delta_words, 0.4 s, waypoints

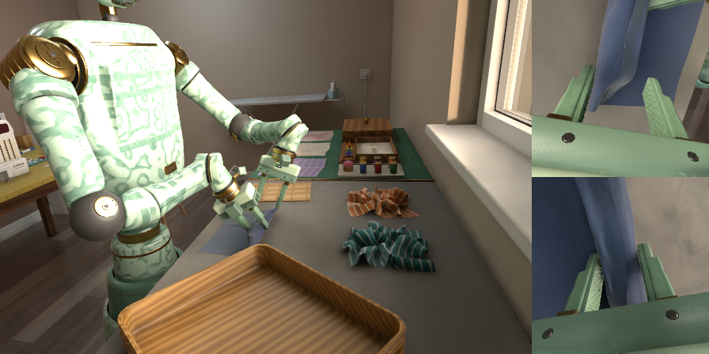R -58 424 825, 48 87 13, 86 -44 -25, 36. L -24 384 907, -38 91 -16, -91 -34 26, 50. Base. Camera 454, -3 33 95, 100 8 0

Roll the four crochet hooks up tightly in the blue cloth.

R left 3 up 5 away 1 tipnear 3 tipright 10 close 1 L right 5 up 4 near 7 tipaway 3 tipleft 8 close 3 B500500500
